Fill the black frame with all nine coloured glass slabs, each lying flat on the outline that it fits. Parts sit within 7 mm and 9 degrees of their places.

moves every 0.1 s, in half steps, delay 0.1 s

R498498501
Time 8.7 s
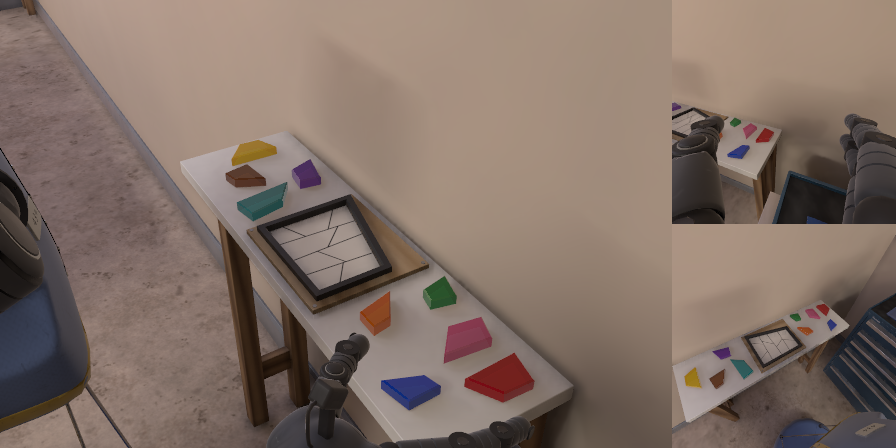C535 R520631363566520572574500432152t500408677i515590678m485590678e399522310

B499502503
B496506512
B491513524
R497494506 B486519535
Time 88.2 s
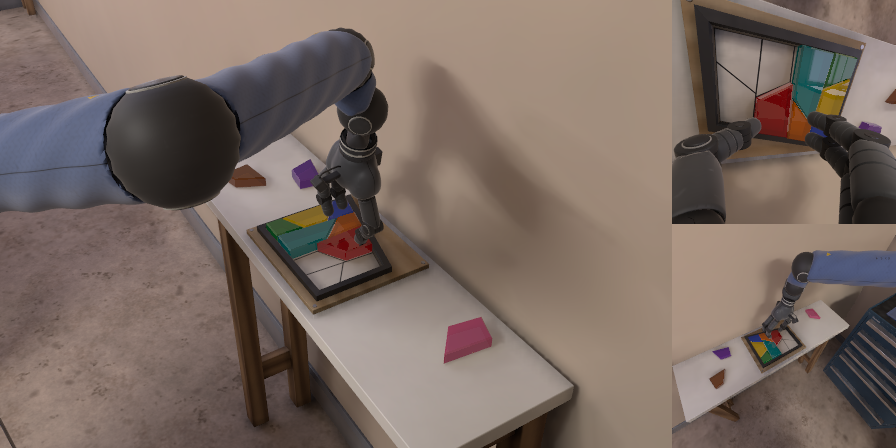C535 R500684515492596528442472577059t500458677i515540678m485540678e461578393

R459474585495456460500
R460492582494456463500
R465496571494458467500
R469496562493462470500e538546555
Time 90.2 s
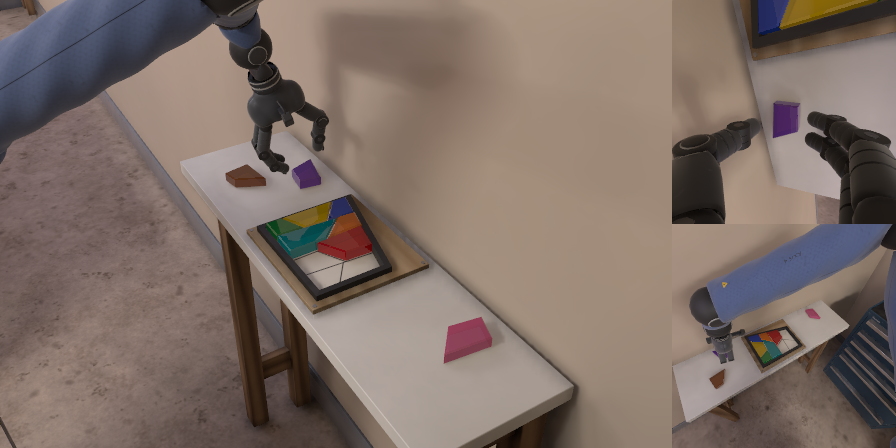C535 R475684573526594522411532467060t500458676i515540678m485540678e466553457

R493498508
hold
R497496499500500500500
hold
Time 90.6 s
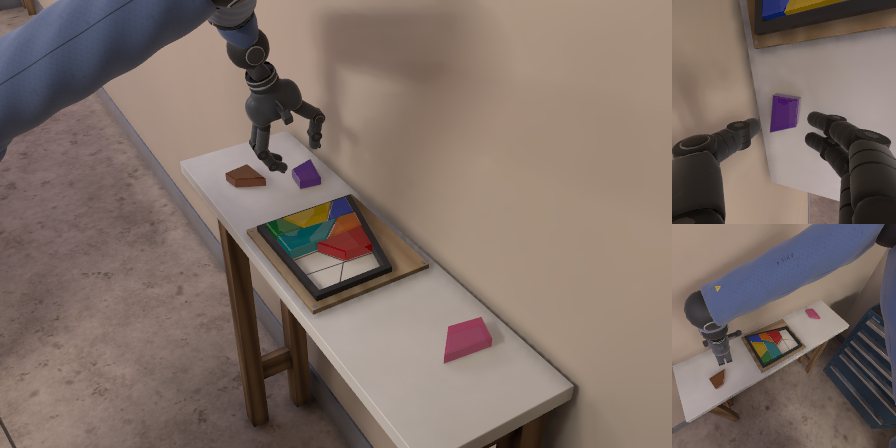C535 R475684574526594523412532466060t500458676i515540678m485540678e466553458

hold
R506508503490500507500t500504500i500496500m500496500
R515518510479500516500t500507499i500495499m500495499
R516530517476502519500t500503500i500497500m500497500
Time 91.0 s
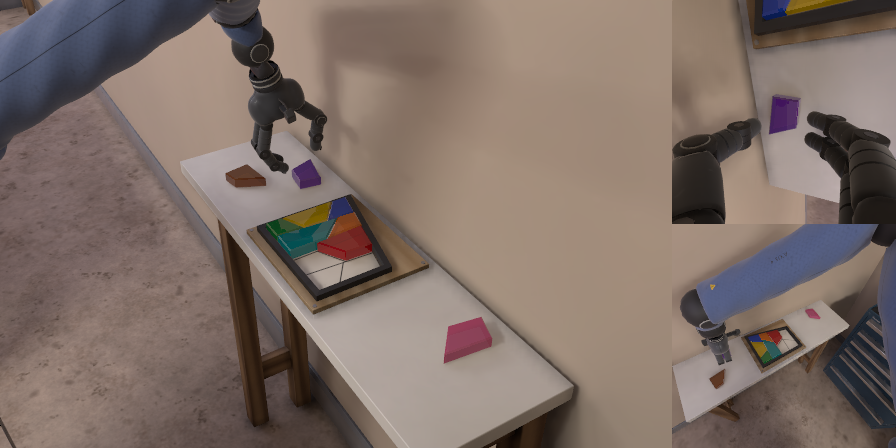C535 R476686574522596518411527464056t500460676i515538678m485539678e466553461

R513534516478502518500t500506499i500495499m500495499
R508532507t500514497i500488498m500489498
R503528501496500502500t500499501i500500501m500500501
R501522497i500504501
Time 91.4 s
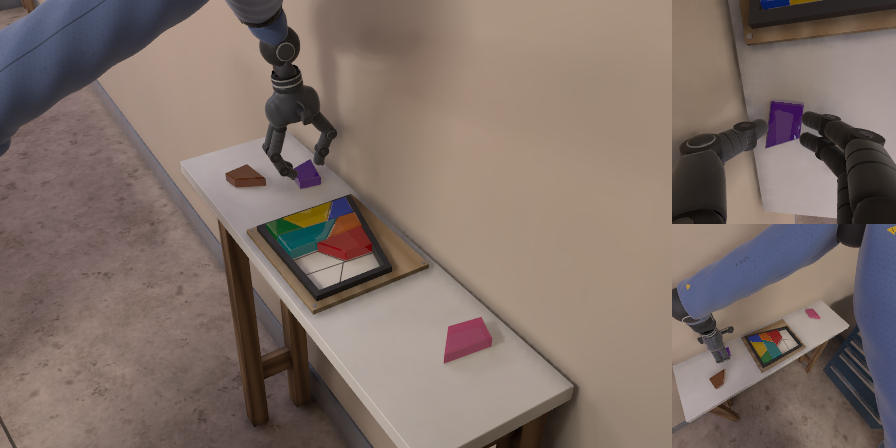C535 R479694577512599505408513462037t500471674i515530677m485530676e464553476

R500514500m500506502
Ri500504500
R497500499i500501500
hold
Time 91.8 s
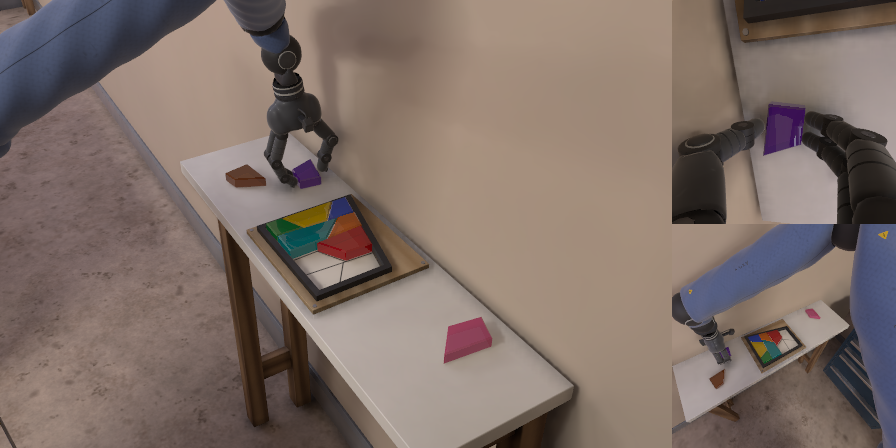C535 R479697577512599505408513462051t500463677i515537678m485536678e465555478

Rt500505500i500495500m500494500
hold
Rt500505500i500495500
Rt500505499m500496499
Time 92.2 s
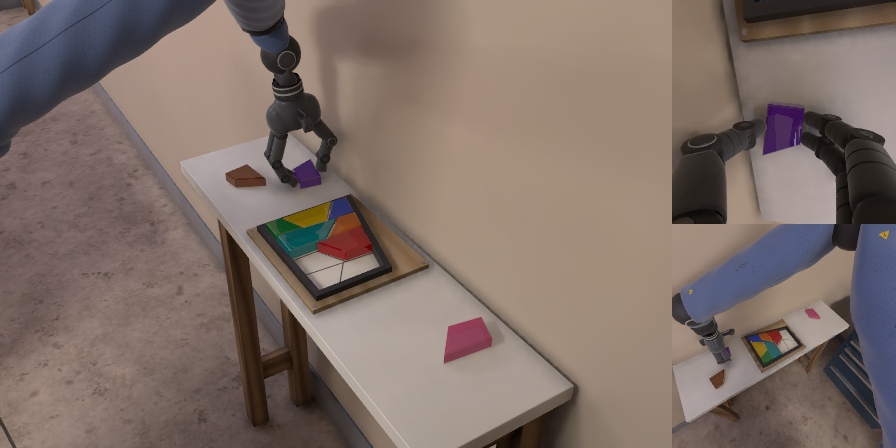C535 R479697577512599505408513462044t500466677i515533678m485533678e465555478

Rt500516495i500489497m500488496
Rt500525491i500482495m500481494
R494496497t500525491i500482494m500480494
R486496494t500525492i500481495
R482496491i500482495
R483496493
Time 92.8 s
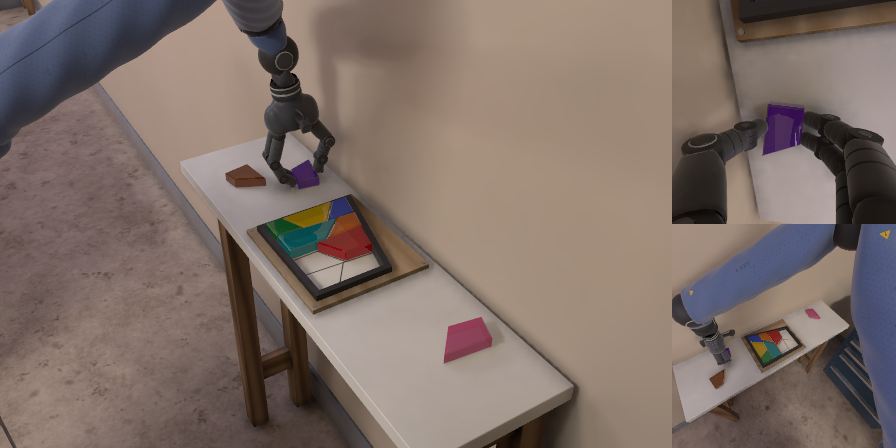C535 R477697576512599505408513462042t500467676i515532678m485532678e465555477

R488496495t500512497i500491498m500490498
Rt500499500i500499500m500499500
Rt500499500i500501500m500501500
R497496499t500498500i500503500m500503500
Rt500497500i500504500m500504500
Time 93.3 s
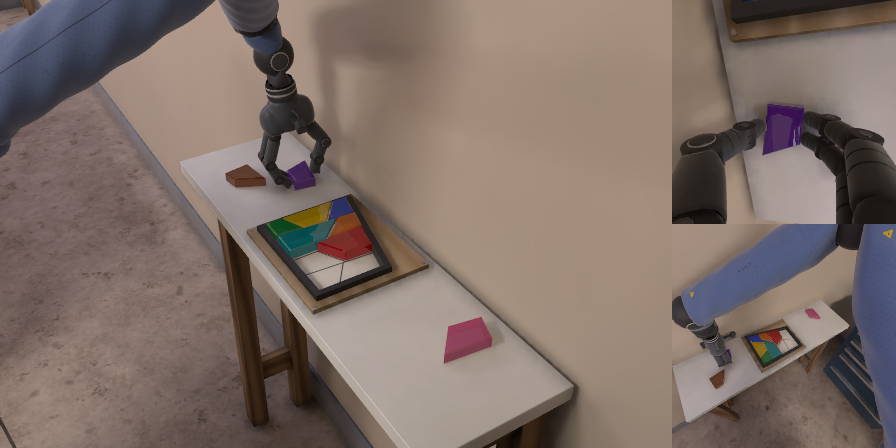C535 R476697575512599505408513462046t500465677i515534678m485534678e465554477

hold
Ri500501500
hold
Rt500499500i500501500
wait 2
R497484499502500499500t500496500i500504500m500504500
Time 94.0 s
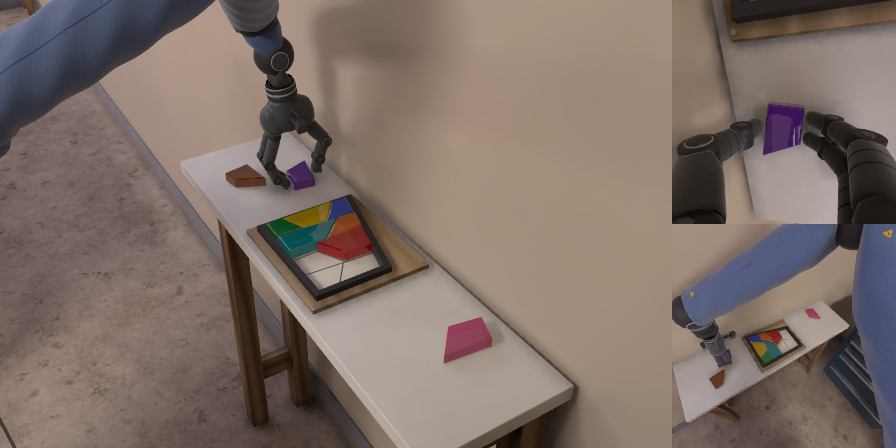C535 R476697575512599505408513462053t500462677i515537678m485537678e465554477

R496468497506500494500
R488454490512500489500
R482448483518498486500
R482454483519498485500
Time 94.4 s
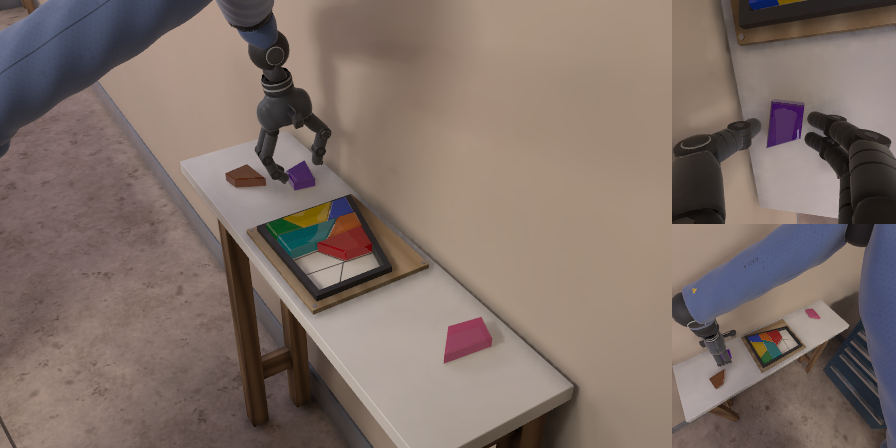C535 R475692575516598510409519463059t500458676i515540678m485540678e465552471

R484468486518500486500
R488482490511500492500
R493490495
R495496498502500499500
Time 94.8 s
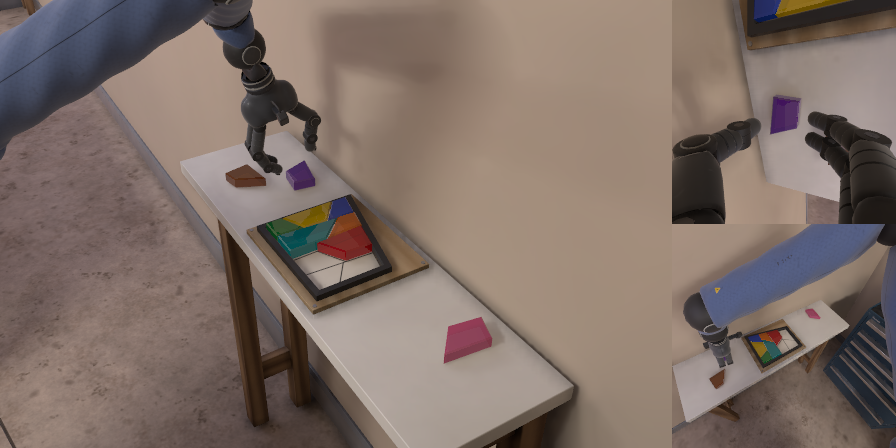C535 R472684572525594523412532465060t500458676i515541678m485541678e466553458

hold
R497496499
hold
R499496498498500501500
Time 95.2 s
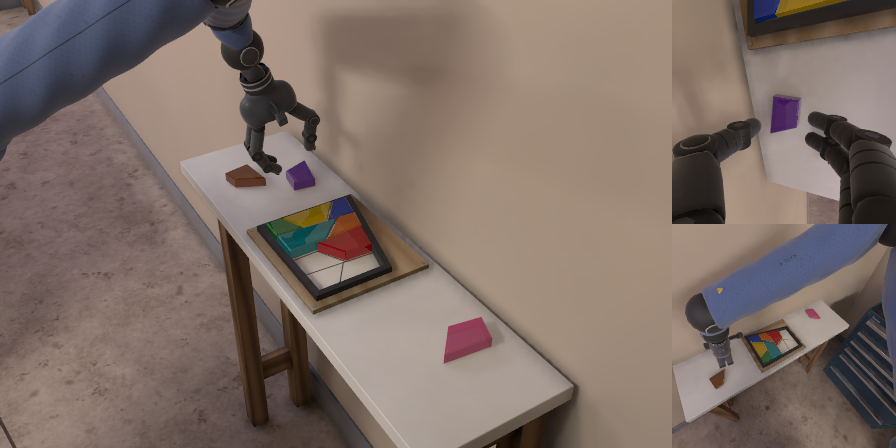C535 R472684572525594523412532466060t500458676i515541678m485541678e466553457

R505502504489500510500
R510508511483500520500
R512516514479500525500
R513520511479500525500
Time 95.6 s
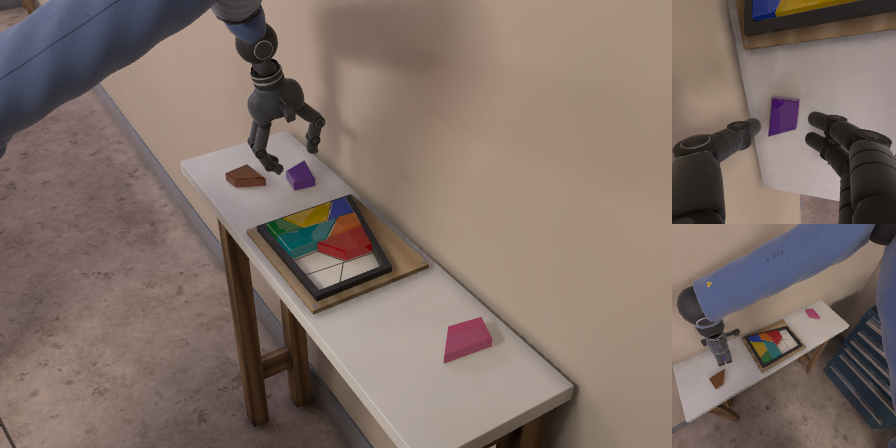C535 R474686573516598515409520463060t500458676i515541678m485541678e466552462

R511522512479498525500
R510524511481498524500m500499500
R505530504488500515500t500504500i500497500m500497500
R500534500t500503500
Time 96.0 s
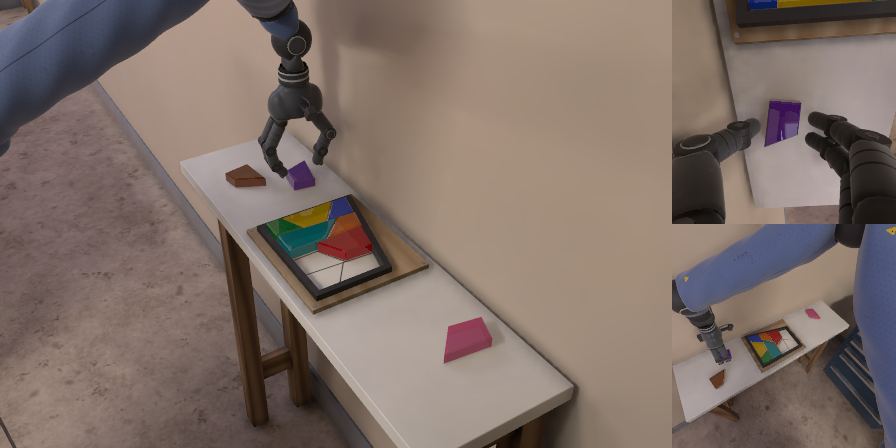C535 R476692576498600499408498461060t500458676i515541678m485540678e464553477

R496524497t500507499i500494499m500494499
R496510497t500501500i500499500m500499500
Rt500499500
R497498499
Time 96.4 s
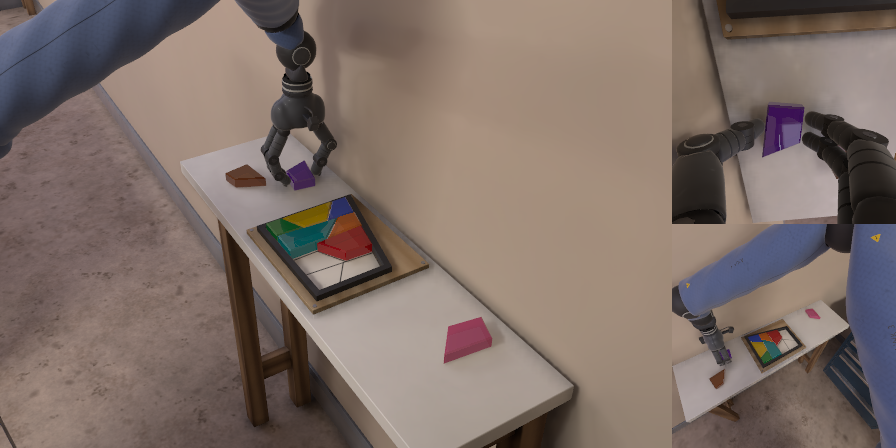C535 R476697576497600499408497461051t500463676i515537678m485536678e465556480

hold
R497498499
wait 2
Rt500504500i500495500m500495500
hold
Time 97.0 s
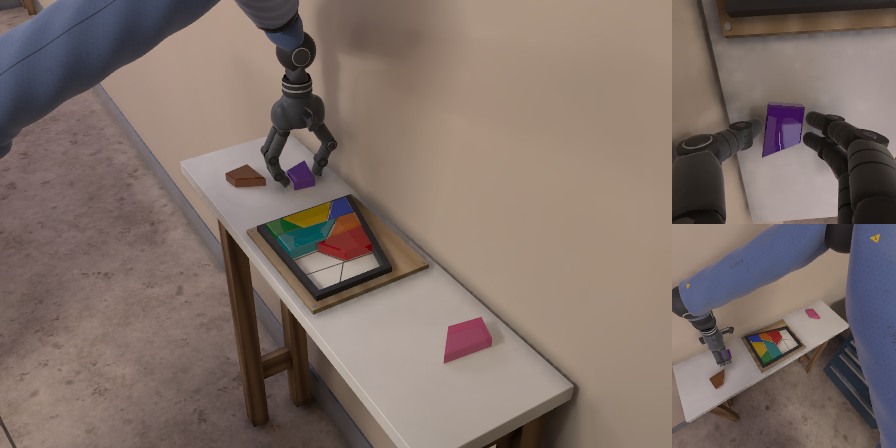C535 R476697576497600499408497461054t500461676i515537678m485537678e466556480

Rt500504500i500495500m500495500
Rt500499500i500500501m500499500
Rt500510498i500493498m500492498
Rt500521494i500485496m500484496
Rt500528490i500478493m500478493
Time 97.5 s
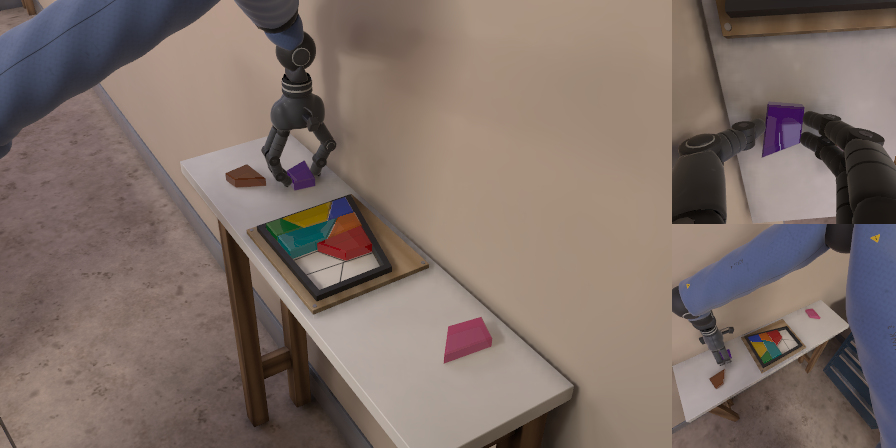C535 R476697576497600499408497461044t500466676i515533678m485533678e466556480

hold
Rt500527491i500478494m500477493
Rt500526491
R497494499i500479494
R497490499
R496480497t500525492m500479494
R490464494502502499500
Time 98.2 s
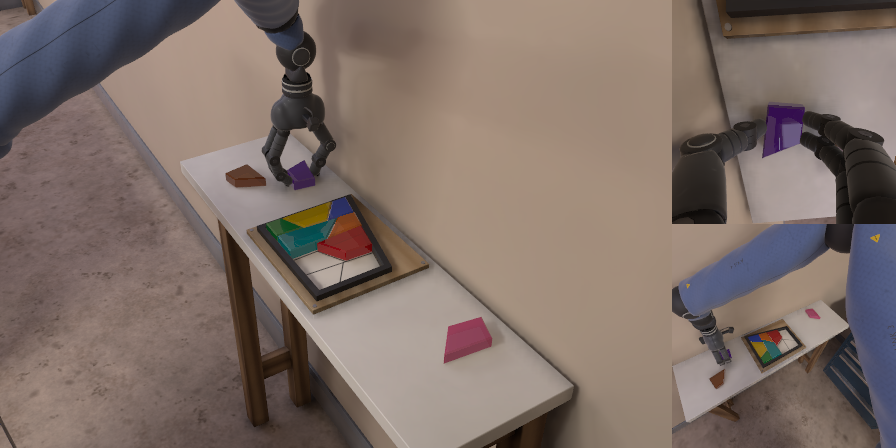C535 R476697576497600499408497461043t500467676i515532678m485532678e465556480

R491444487503508501500
R498426474504518503500
R507432453506528503500t500524492i500480494
R513458430506536503500
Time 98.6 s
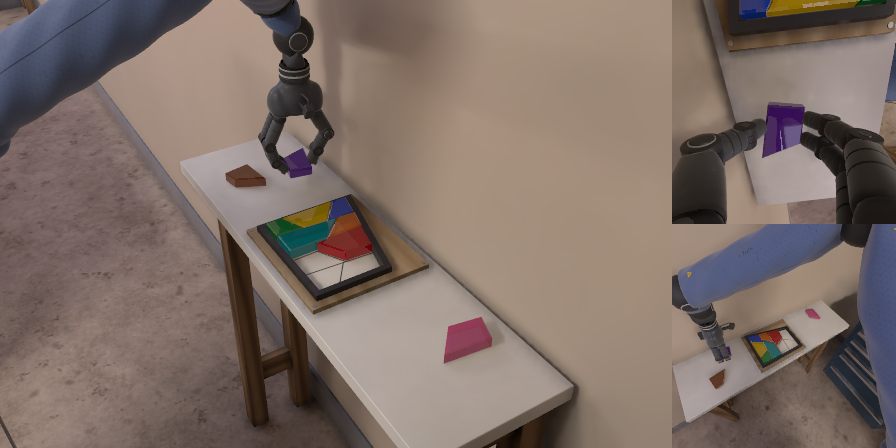C535 R475687573496600501405497468043t500467676i515532678m485532678e465553472

R513480418506540506500e528552386
R511490422504540507500
R510496429503540505500
R507496437502536504500
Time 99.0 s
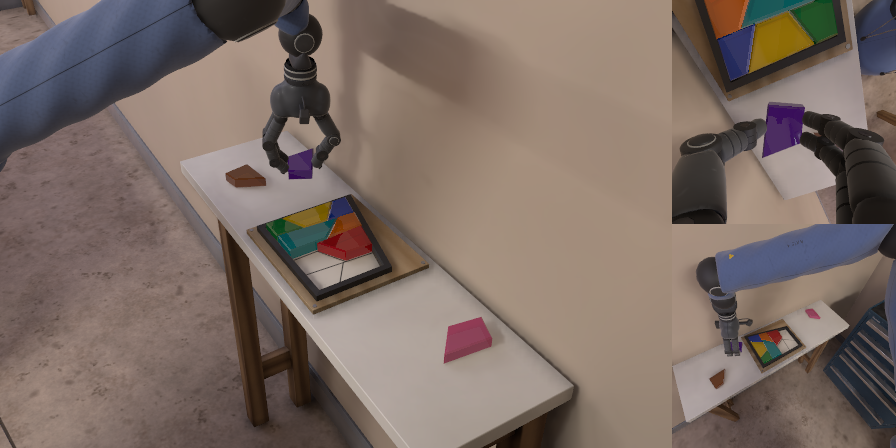C535 R478681557493599508400494495043t500467676i515532678m485532678e470561446

R504496448500528504500
R504496457500522504500e515562447
R504498461500520504500e516570449
R504498460502520504500e509558452
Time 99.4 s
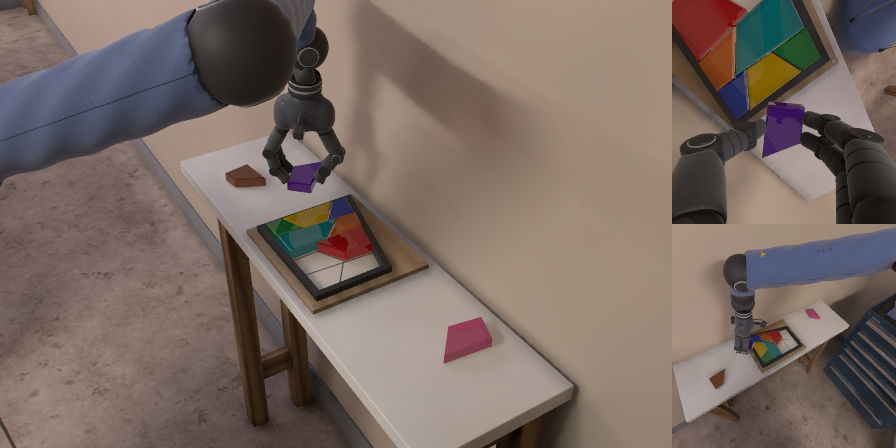C535 R480681546492599512402490517043t500467676i515532678m485532678e473574430

R502496461501520502500e499532455
R500494462499520503500e492510459
R502496461500520504500e487494462
R504496461500520504500e482482457
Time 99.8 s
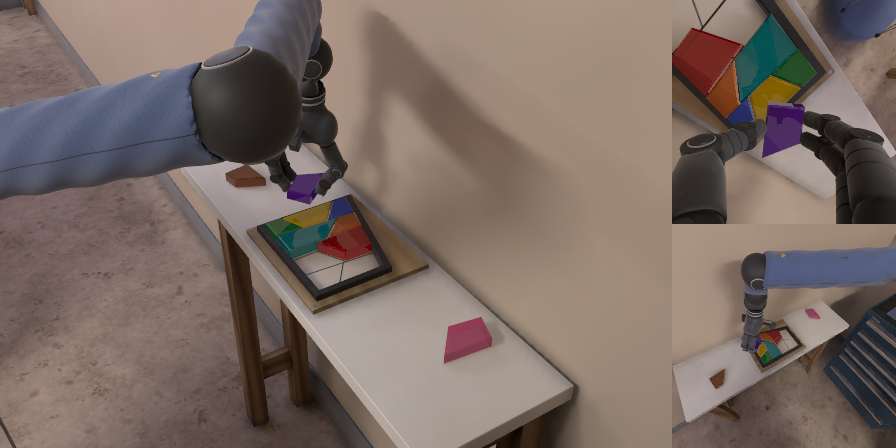C535 R481681538491599514406487532043t500467676i515532678m485532678e473582419

R504496461500520504500e479472464
R502496461500520504500e475466461
R504496448501526506500e463448456
R508498426503540510500e442422442
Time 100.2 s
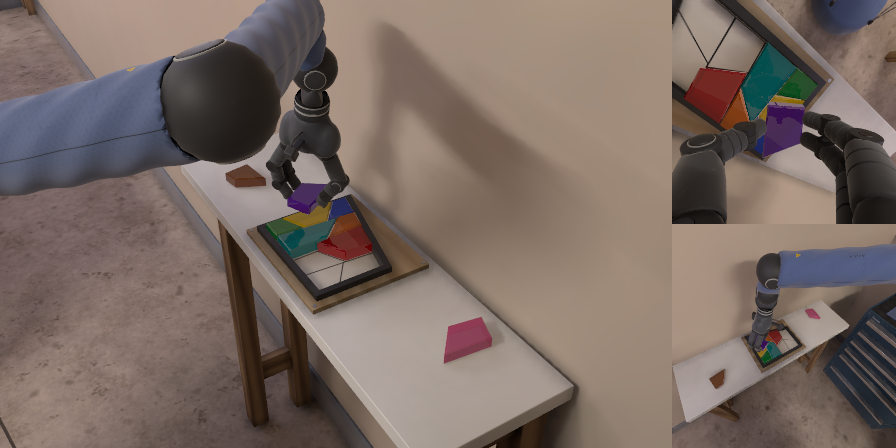C535 R482681529490598517414483548043t500467676i515532678m485532678e466572408

R510500409504548512500e430416433
R509504407505548513500e439452428
R508512417505542513500e455488433
R508516434503532510500
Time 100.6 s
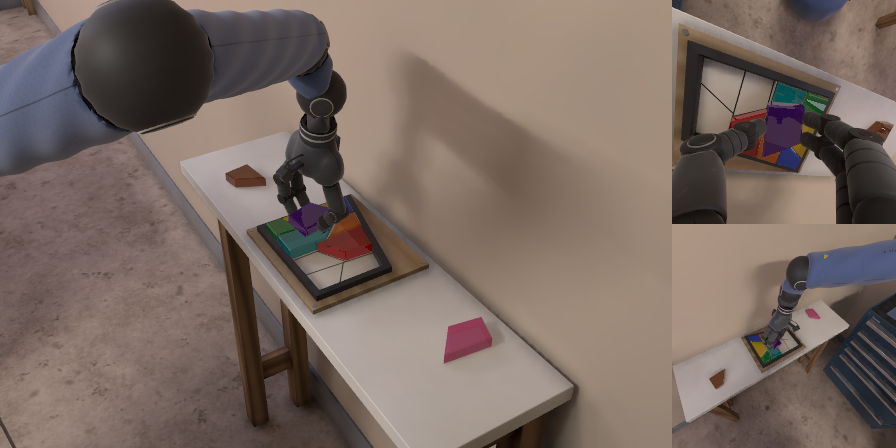C535 R484683512488597523434475571043t500467676i515532678m485532678e455561396

R505512454502522508500
R500506475500512504500
R499500489
R498496496
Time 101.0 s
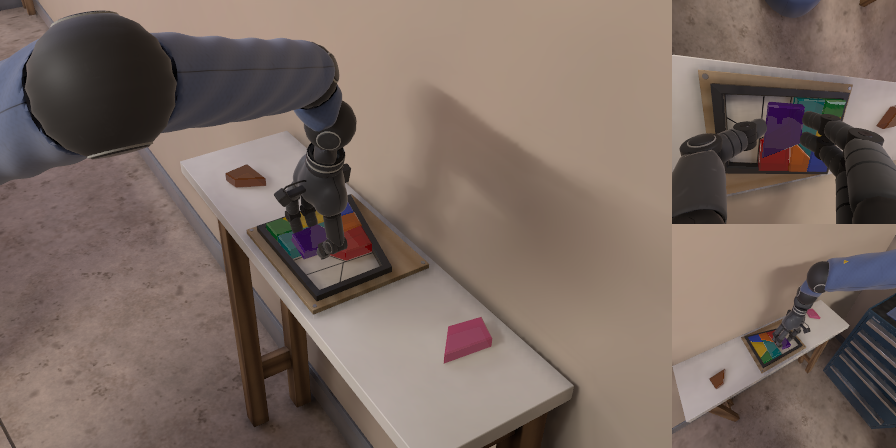C535 R486686502486595527449470581043t500467676i515532678m485532678e449561387

hold
hold
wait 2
R498496501
hold
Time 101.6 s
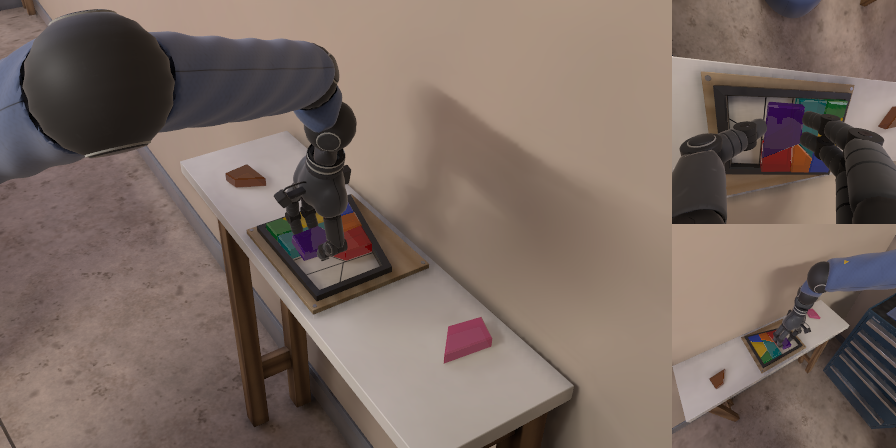C535 R486686502486595526449470581043t500467676i515532678m485532678e449561387

hold
R496506500502500499500
R496516500
R496522500
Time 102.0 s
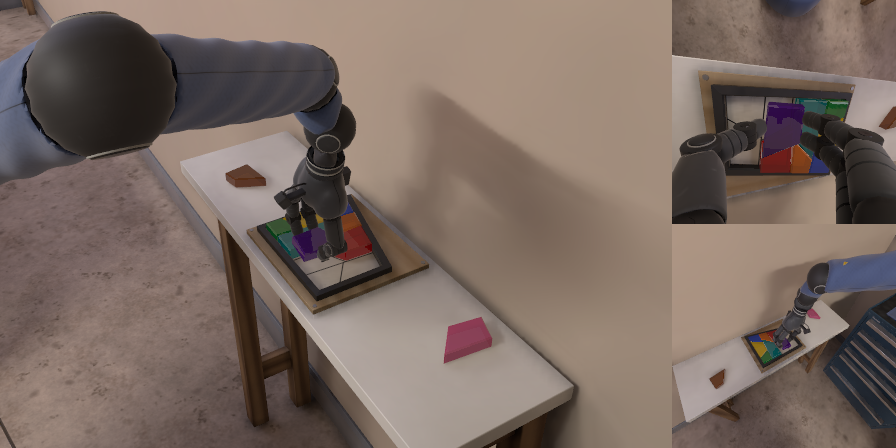C535 R486688502486595527449470581043t500467676i515532678m485532678e449561387

R497522499
R499516498
R499510498
R497504499
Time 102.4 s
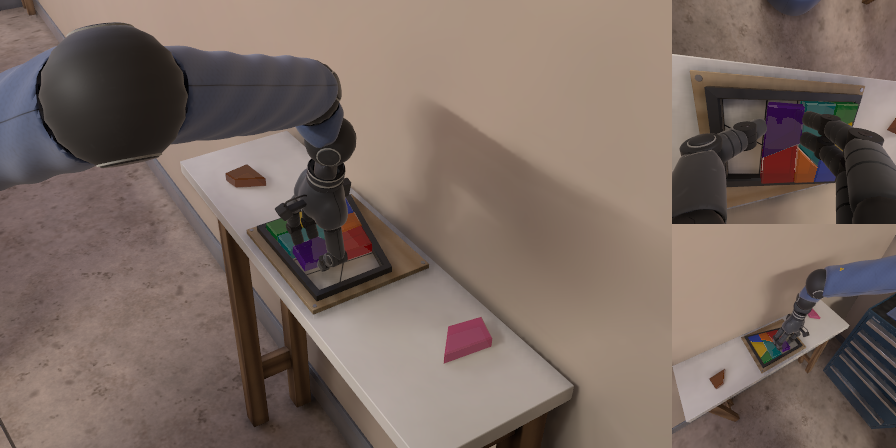C535 R486693502486595527449470581043t500467676i515532678m485532678e451564388

R497502499t500518495i500485496m500485496
Rt500506499i500495499m500495499
R497496499t500499500i500501500m500501500
Rt500498500i500502500m500502500
Rt500498500i500503500m500503500
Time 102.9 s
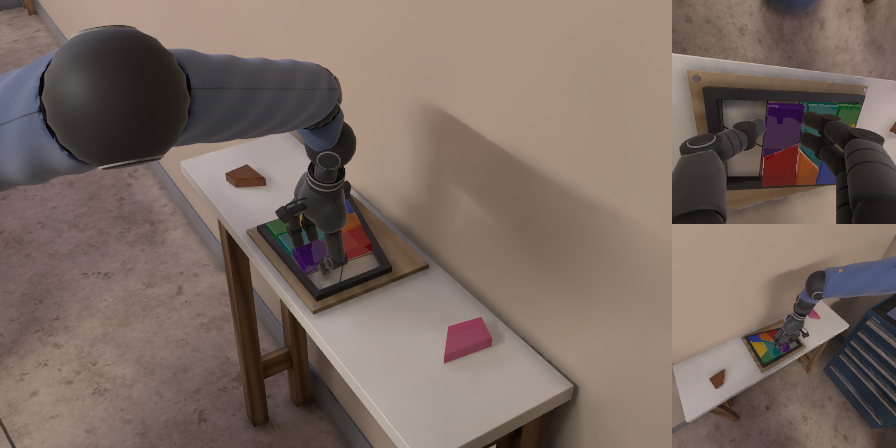C535 R486694502486595527449470581046t500464676i515533678m485533678e452564388

hold
Ri500502500m500502500
Rt500499500
R497498499501500502500i500501500m500501500
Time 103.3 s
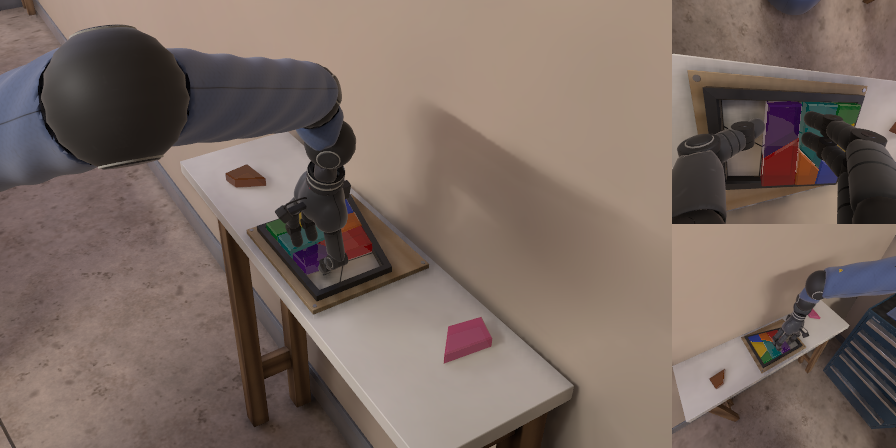C535 R486694502486595527449470581050t500463676i515536678m485536678e452564388

R495496503504500503500t500499500i500501500m500501500
R494496506t500499500
R494496506504500503500
hold
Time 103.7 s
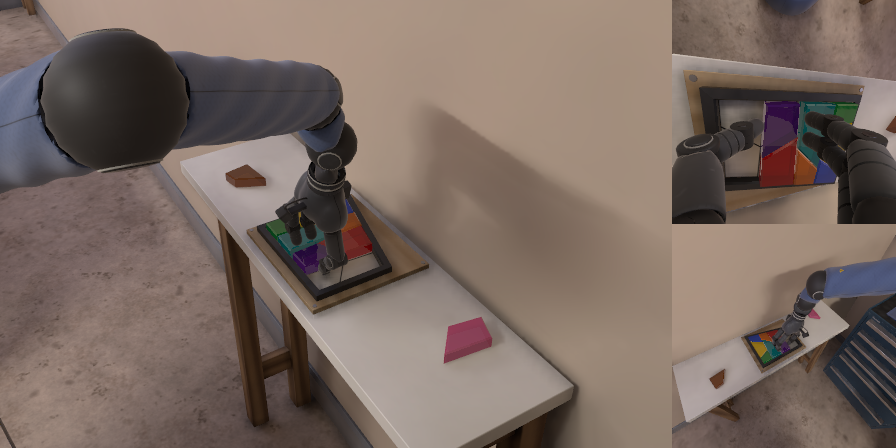C535 R486693503485595529450468580052t500462676i515536678m485537678e452565387

R496496502503500501500
hold
hold
hold
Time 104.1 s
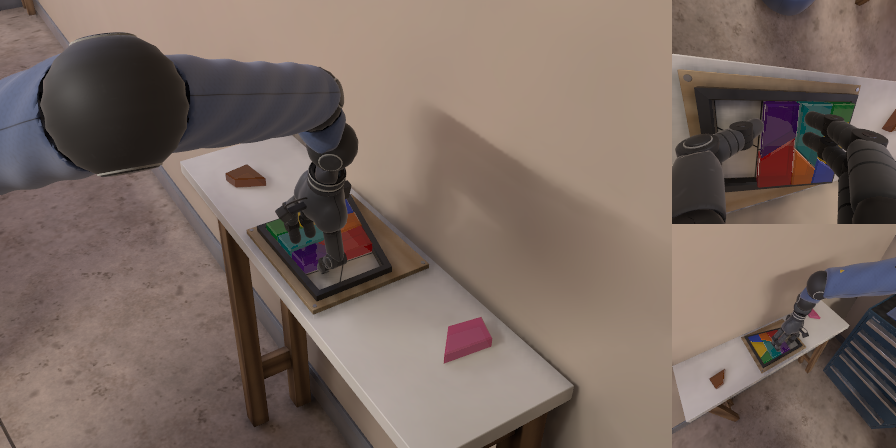C535 R485693503484594530450466580053t500461676i515537678m485537678e452565387

hold
R497478499500500496500
R495458503501496493500t500496500i500505500m500505500
R485440515499488485500t500493500i500507500m500507500
R474436532499480476500
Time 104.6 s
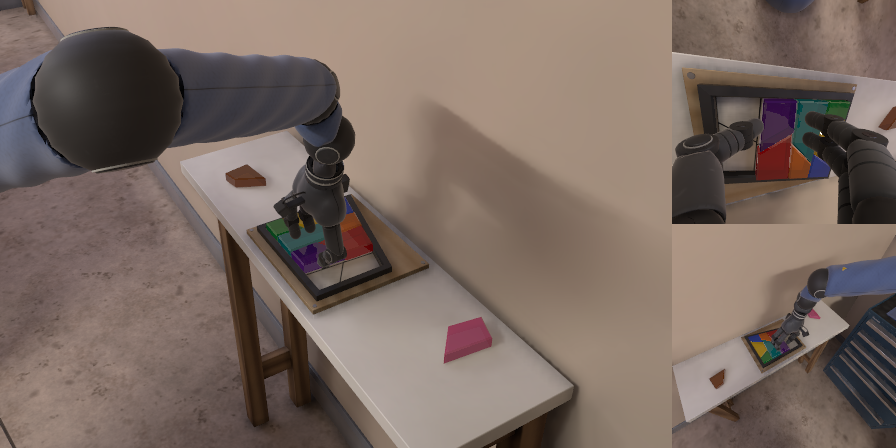C535 R485689504486594530448467579054t500461676i515537678m485538678e450563386

R459450556499468469500
R449470575496460463500
R448486582496454462500
R449496579494452463500
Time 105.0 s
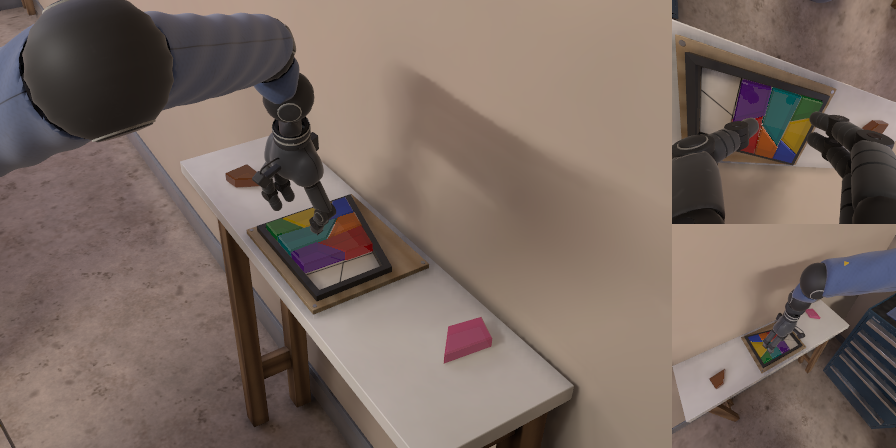C535 R478679515502596527426483565066t500455676i515543678m485543678e450558392

R452498568493456470500e547524563
R458498558494464476500e545532555
R464498551494466480500
R465496550493466483500
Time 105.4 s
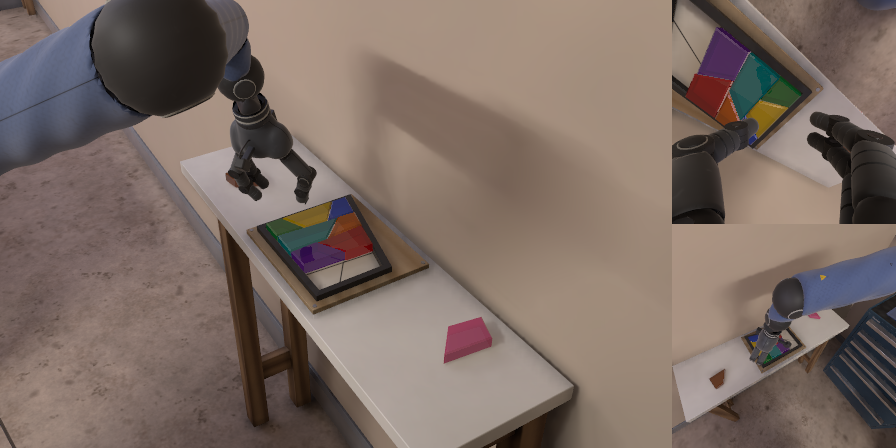C535 R469679530516595525408505538066t500455676i515543678m485543678e460561406

R464496551493466488500
R466498552494468489500
R466496552494466489500
R465496553493464490500
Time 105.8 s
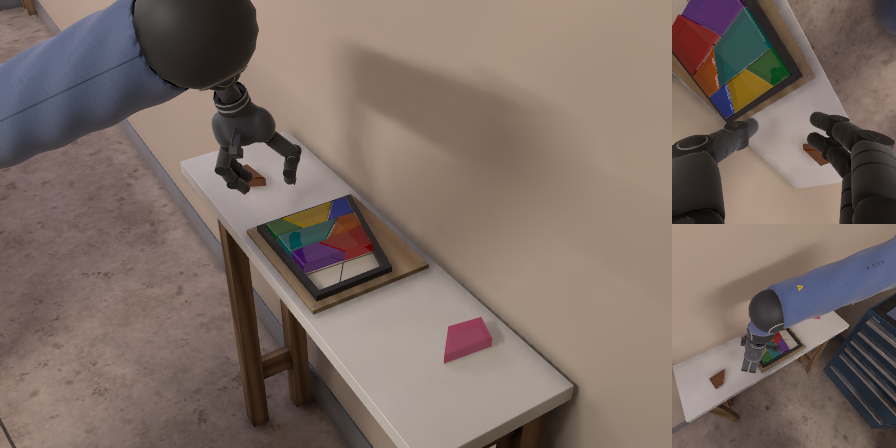C535 R461679543520595525402518510066t500455676i515543678m485543678e465558425

R464496555493464490500
R463498558493462490500
R459502563493458490500
R458504565493454490500
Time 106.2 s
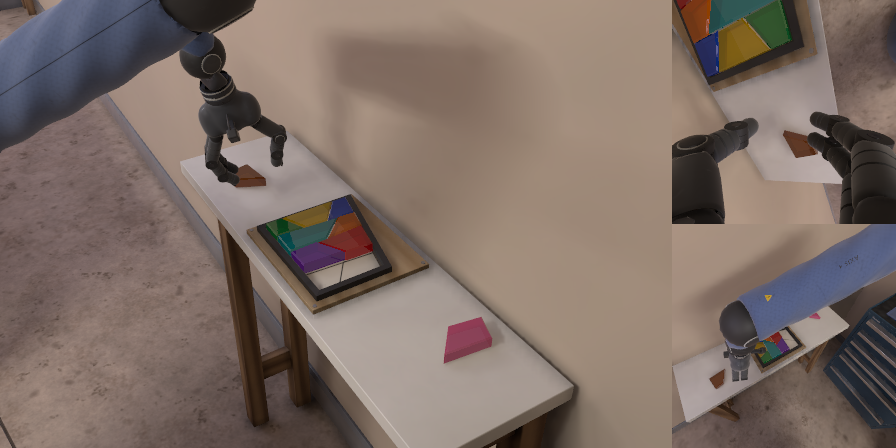C535 R454679554521595524404525485066t500455676i515543678m485543678e464551439

R453510570492452489500
R452514568492454489500
R460514557494462492500e495498575
R471512543496470493500e504512550
